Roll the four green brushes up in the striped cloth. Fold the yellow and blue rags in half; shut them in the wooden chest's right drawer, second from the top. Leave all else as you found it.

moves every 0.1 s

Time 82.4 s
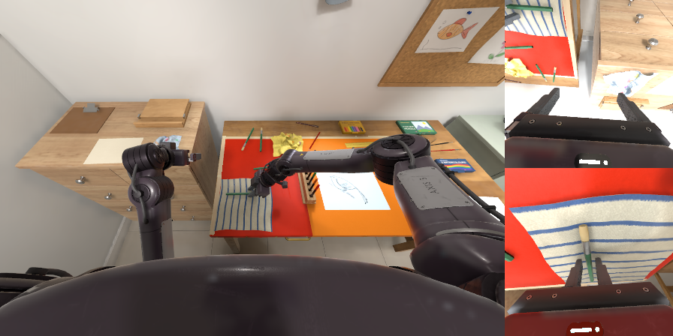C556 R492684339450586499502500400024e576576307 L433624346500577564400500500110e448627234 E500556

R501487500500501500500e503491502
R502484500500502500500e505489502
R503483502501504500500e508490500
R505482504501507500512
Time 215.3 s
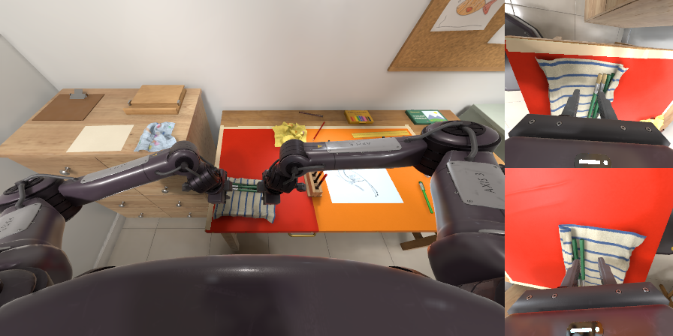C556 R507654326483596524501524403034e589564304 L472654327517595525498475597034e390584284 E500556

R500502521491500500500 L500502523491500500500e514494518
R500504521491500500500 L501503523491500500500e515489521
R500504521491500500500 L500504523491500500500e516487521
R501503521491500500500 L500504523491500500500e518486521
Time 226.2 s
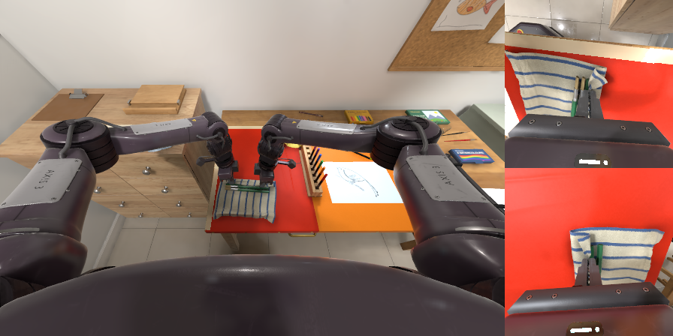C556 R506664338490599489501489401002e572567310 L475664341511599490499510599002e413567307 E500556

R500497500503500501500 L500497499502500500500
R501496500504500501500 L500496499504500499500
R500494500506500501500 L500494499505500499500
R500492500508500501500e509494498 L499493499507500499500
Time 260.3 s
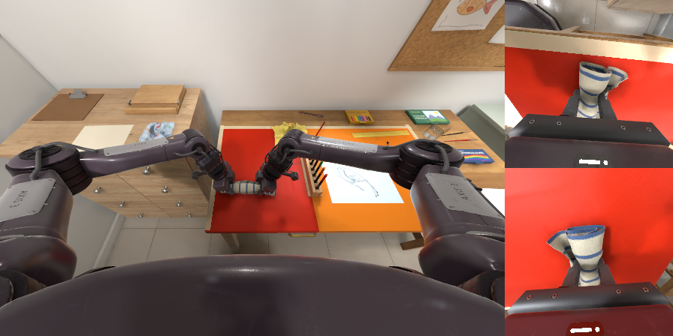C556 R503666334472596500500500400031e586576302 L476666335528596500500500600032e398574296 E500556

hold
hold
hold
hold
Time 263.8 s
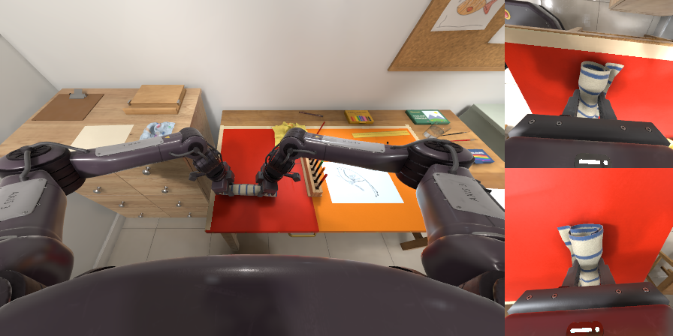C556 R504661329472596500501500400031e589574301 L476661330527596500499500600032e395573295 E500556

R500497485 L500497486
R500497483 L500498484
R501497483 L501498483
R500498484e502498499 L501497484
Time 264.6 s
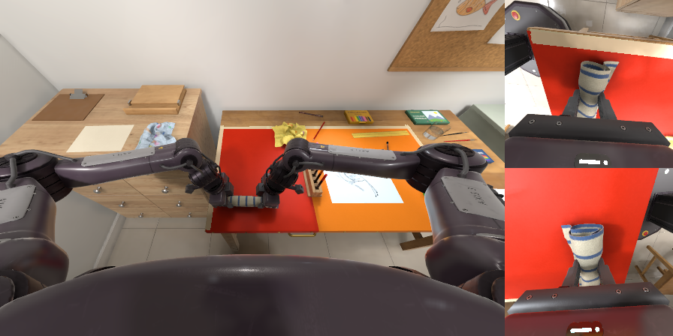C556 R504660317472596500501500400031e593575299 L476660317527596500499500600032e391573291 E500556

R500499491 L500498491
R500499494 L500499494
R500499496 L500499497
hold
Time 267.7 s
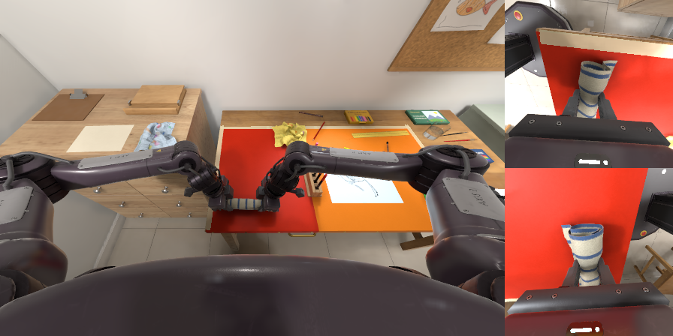C556 R504659314472596500501500400031e593575298 L476659315527596500499500600032e390573290 E500556

hold
hold
hold
hold
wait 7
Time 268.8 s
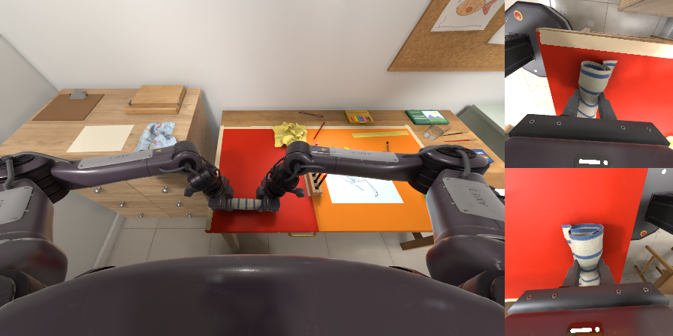C556 R504659314472596500501500400031e593575298 L476659315527596500499500600032e390573290 E500556

hold
hold
hold
hold
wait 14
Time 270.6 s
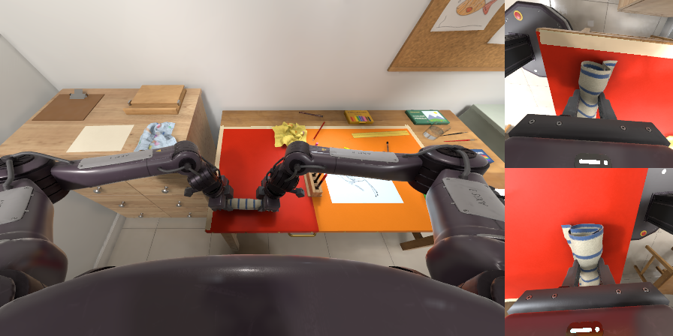C556 R504659314472596500501500400031e593575298 L476659315527596500499500600032e390573290 E500556

hold
hold
hold
hold
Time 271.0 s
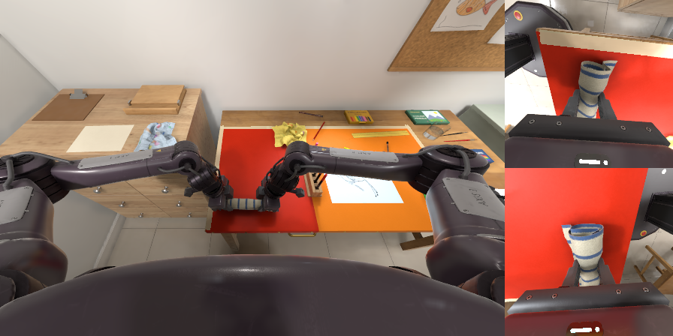C556 R504659314472596500501500400031e593575298 L476659315527596500499500600032e390573290 E500556

hold
hold
hold
hold
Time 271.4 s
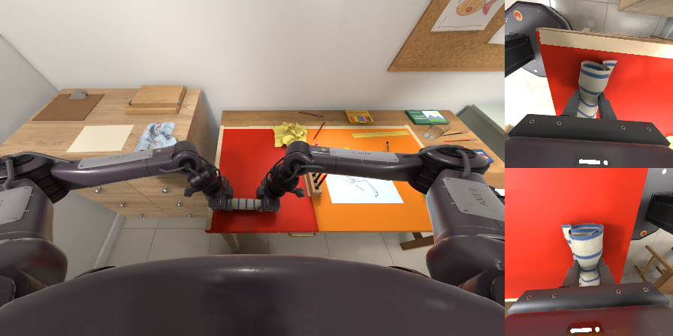C556 R504659314472596500501500400031e593575298 L476659315527596500499500600032e390573290 E500556

hold
hold
hold
hold
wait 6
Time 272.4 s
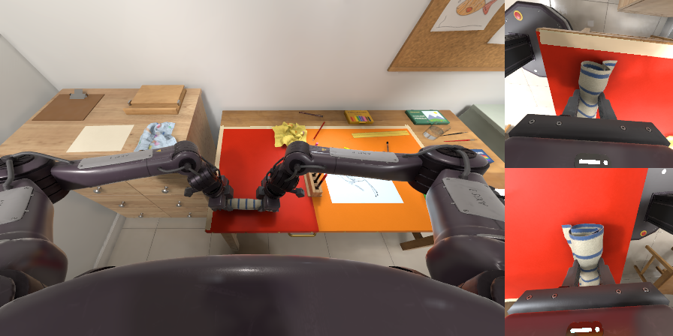C556 R504659314472596500501500400031e593575298 L476659315527596500499500600032e390573290 E500556

hold
hold
hold
hold
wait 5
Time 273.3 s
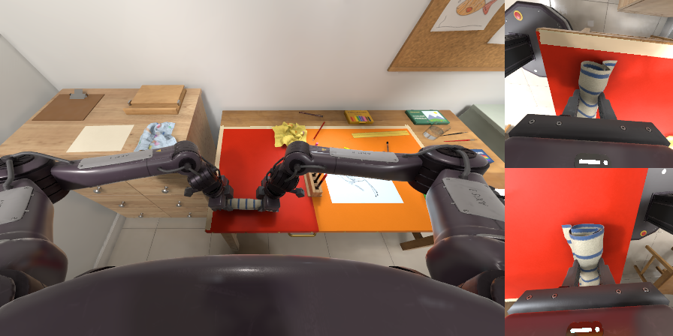C556 R504659314472596500501500400031e593575298 L476659315527596500499500600032e390573290 E500556

hold
hold
hold
hold
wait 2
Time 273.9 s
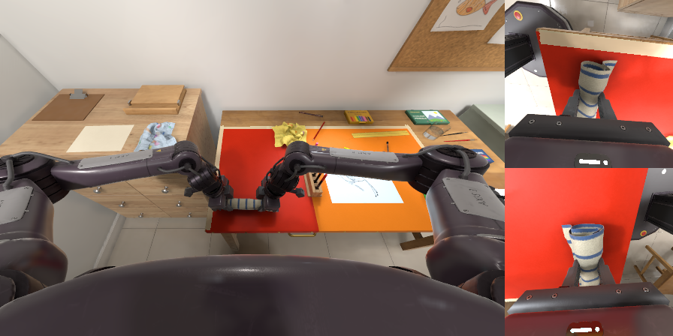C556 R504659314472596500501500400031e593575298 L476659315527596500499500600032e390573290 E500556

hold
hold
hold
hold
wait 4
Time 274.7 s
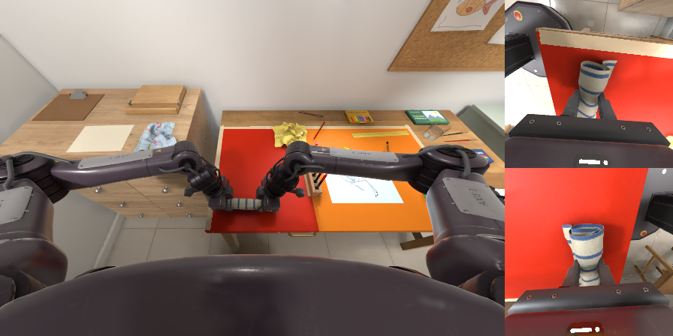C556 R504659314472596500501500400031e593575298 L476659315527596500499500600032e390573290 E500556

hold
hold
hold
hold
hold
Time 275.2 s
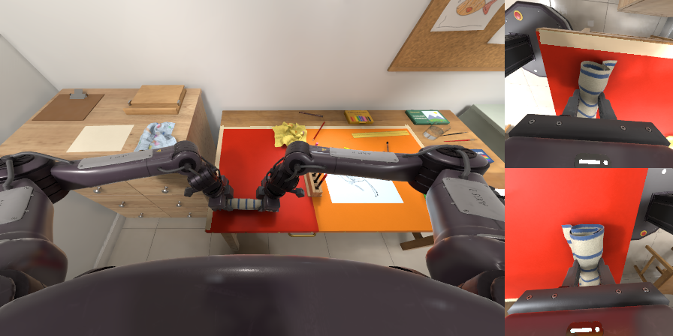C556 R504659314472596500501500400031e593575298 L476659315527596500499500600032e390573290 E500556

hold
hold
hold
hold
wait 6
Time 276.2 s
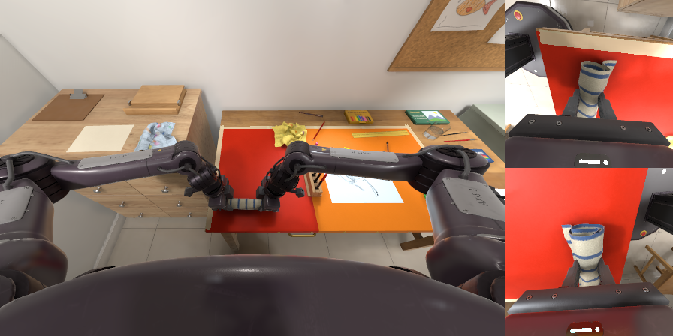C556 R504659314472596500501500400031e593575298 L476659315527596500499500600032e390573290 E500556

hold
hold
hold
hold
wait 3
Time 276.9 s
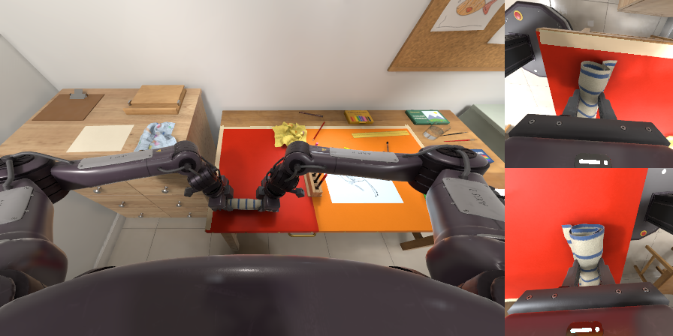C556 R504659314472596500501500400031e593575298 L476659315527596500499500600032e390573290 E500556

hold
hold
hold
hold
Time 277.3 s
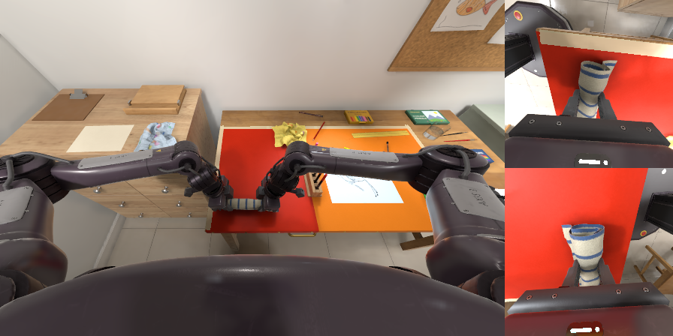C556 R504659314472596500501500400031e593575298 L476659315527596500499500600032e390573290 E500556

hold
hold
hold
hold
hold
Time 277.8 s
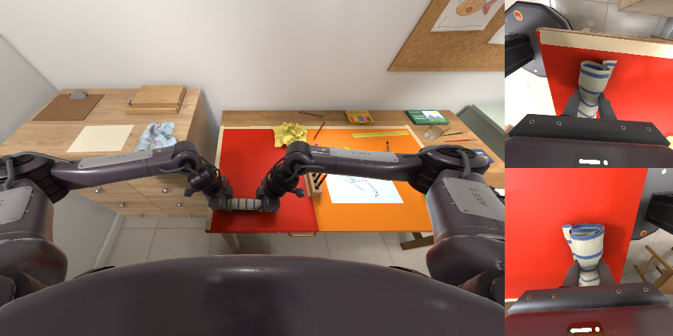C556 R504659314472596500501500400031e593575298 L476659315527596500499500600032e390573290 E500556

hold
hold
hold
hold
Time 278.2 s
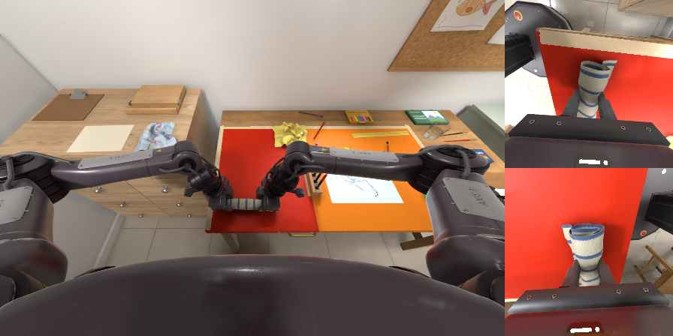C556 R504659314472596500501500400031e593575298 L476659315527596500499500600032e390573290 E500556

hold
hold
hold
hold
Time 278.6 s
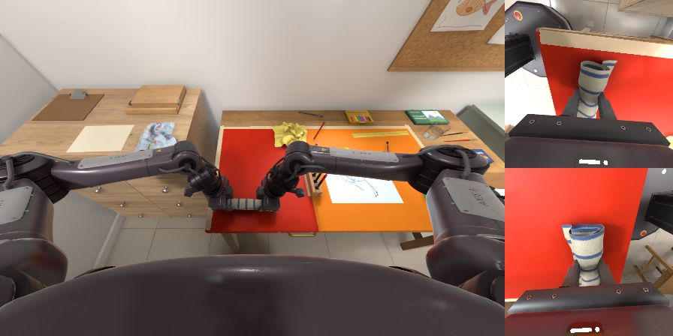C556 R504659314472596500501500400031e593575298 L476659315527596500499500600032e390573290 E500556

hold
hold
hold
hold
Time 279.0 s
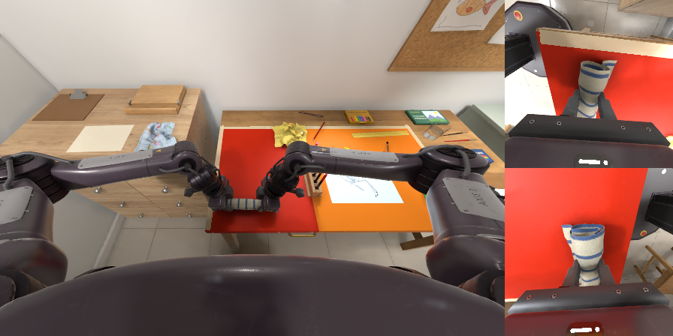C556 R504659314472596500501500400031e593575298 L476659315527596500499500600032e390573290 E500556

hold
hold
hold
hold
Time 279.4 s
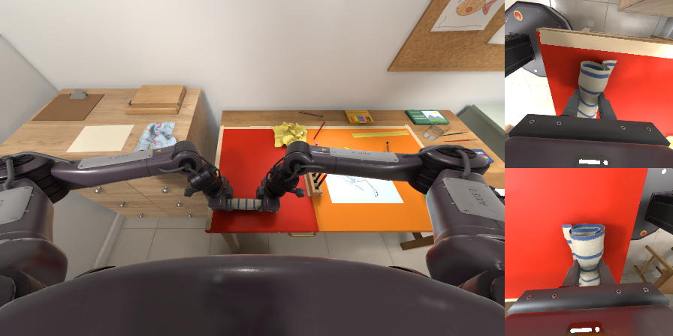C556 R504659314472596500501500400031e593575298 L476659315527596500499500600032e390573290 E500556

hold
hold
hold
hold
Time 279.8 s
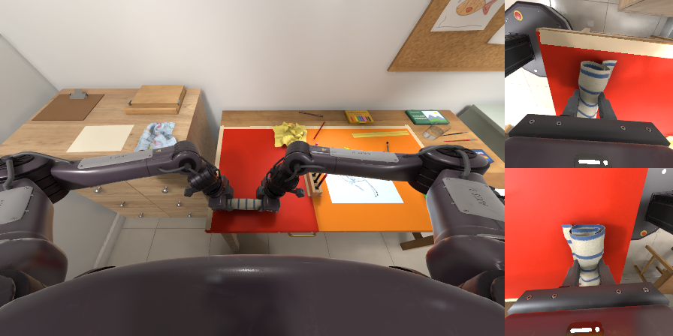C556 R504659314472596500501500400031e593575298 L476659315527596500499500600032e390573290 E500556

hold
hold
hold
hold
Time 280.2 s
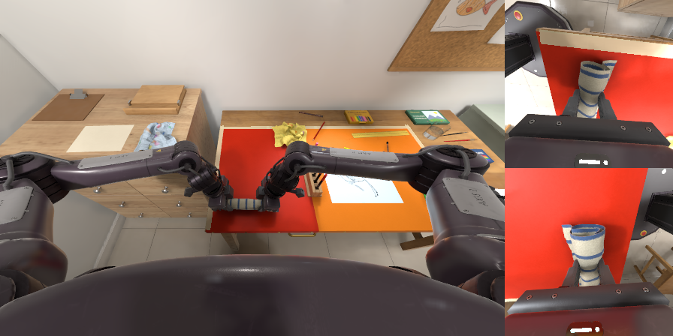C556 R504659314472596500501500400031e593575298 L476659315527596500499500600032e390573290 E500556

hold
hold
hold
hold
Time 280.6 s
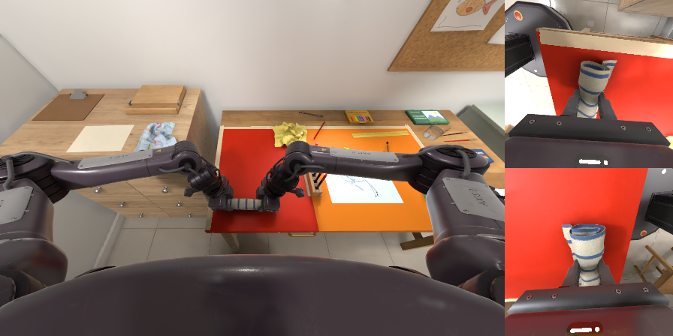C556 R504659314472596500501500400031e593575298 L476659315527596500499500600032e390573290 E500556

hold
hold
hold
hold
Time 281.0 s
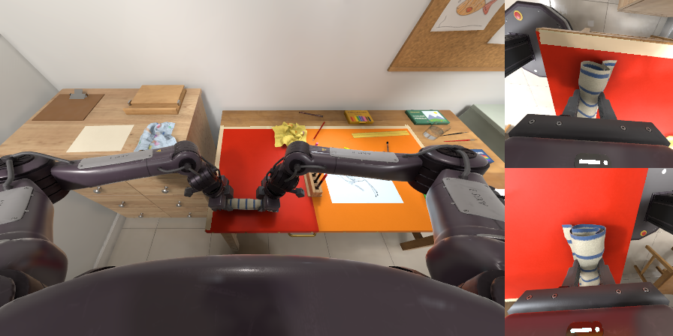C556 R504659314472596500501500400031e593575298 L476659315527596500499500600032e390573290 E500556

hold
hold
hold
hold
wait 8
